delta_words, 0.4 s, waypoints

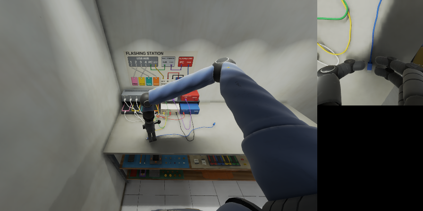R -65 734 484, 0 100 0, 32 0 -95, 22, tips 0 -23 158, 15 22 160, -15 22 159. Base. Camera 760, 0 65 76, 100 0 0

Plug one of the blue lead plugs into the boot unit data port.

R left 1 down 22 near 1 tipaway 0 close 5t500503499i500497499m500497499 B500500500
